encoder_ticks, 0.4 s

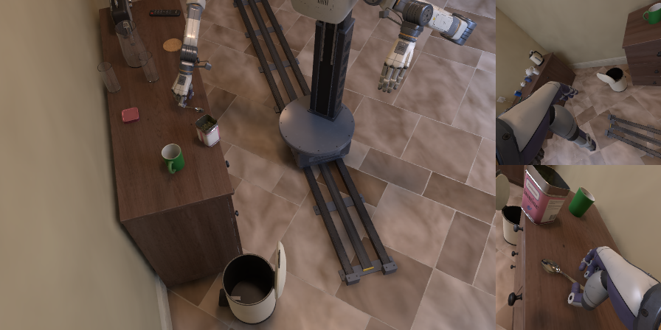R joints 61 57 -86 79 -122 29 -151, 630 -371 855, 4 1 -100, 99 15 4, 16, tips 17 25 106, 17 68 107, 6 44 74, -10 40 66, -22 39 60. L joints -1 78 36 122 80 -93 25, 422 429 1209, 0 0 -100, -100 0 0, 96, tips 15 12 123, 21 -106 124, 4 -106 125, -13 -107 122, -28 -104 102. Torso joints 774. Base. Camera 1573 664 2323, -44 -35 -83, -53 85 -7
2739,2700,1064,2945,661,2382,333,16,17,25,106,17,68,107,6,44,74,-10,40,66,-22,39,60,2036,2936,2454,3439,2964,996,2330,96,15,12,123,21,-106,124,4,-106,125,-13,-107,122,-28,-104,102,774,0,0,2048

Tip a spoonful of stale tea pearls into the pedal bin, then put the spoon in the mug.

2734,2697,1061,2930,669,2369,321,16,17,25,106,17,68,108,6,44,75,-10,40,67,-21,38,60,2036,2936,2453,3439,2964,996,2331,96,15,12,123,21,-106,124,4,-106,125,-13,-107,122,-28,-104,102,774,0,0,2048
